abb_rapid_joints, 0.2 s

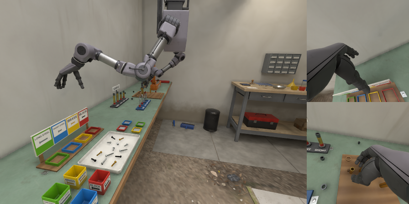R joints -51 44 111 -5 -26 87, 253 -432 108, 12 31 -94, 83 -55 -7, 34, tips 15 22 124, 23 72 125, 5 71 125, -11 40 66, -27 37 60. L joints 25 25 91 25 -79 1, 592 425 283, 0 0 -100, -100 0 0, 96, tips 15 12 123, 26 -105 124, 5 -106 125, -16 -106 122, -40 -102 103. Torso joints 647. Base. Camera 110 1223 464, 2 -95 -31, -100 -3 2
T_ROB_R: MoveAbsJ [-51.1,43.8,110.9,-4.9,-25.8,87.0], vmax, fine, tool0;
T_ROB_R: g_MoveTo 34.4;
T_ROB_R: Set_thumb [15.0,22.5,123.9];
T_ROB_R: Set_index [22.8,72.3,125.2];
T_ROB_R: Set_middle [5.0,71.4,124.7];
T_ROB_R: Set_ring [-11.3,40.0,65.8];
T_ROB_R: Set_little [-27.0,37.4,59.6];
T_ROB_L: MoveAbsJ [24.6,24.8,91.3,24.8,-78.7,0.6], vmax, fine, tool0;
T_ROB_L: g_MoveTo 96.0;
T_ROB_L: Set_thumb [15.0,12.0,123.1];
T_ROB_L: Set_index [25.9,-105.4,124.4];
T_ROB_L: Set_middle [5.0,-106.2,125.3];
T_ROB_L: Set_ring [-16.1,-106.3,121.7];
T_ROB_L: Set_little [-39.7,-102.0,103.2];
Set_torso [646.8];
Set_base [0.0,0.0,0.0];

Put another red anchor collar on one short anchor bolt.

T_ROB_R: MoveAbsJ [-47.4,42.9,107.6,-9.8,-37.6,96.0], vmax, fine, tool0;
T_ROB_R: g_MoveTo 36.3;
T_ROB_R: Set_thumb [15.1,21.0,124.0];
T_ROB_R: Set_index [22.7,73.2,125.4];
T_ROB_R: Set_middle [5.0,72.1,124.8];
T_ROB_R: Set_ring [-11.3,40.0,66.2];
T_ROB_R: Set_little [-27.0,37.5,60.0];
T_ROB_L: MoveAbsJ [24.6,24.8,91.3,24.7,-78.8,0.6], vmax, fine, tool0;
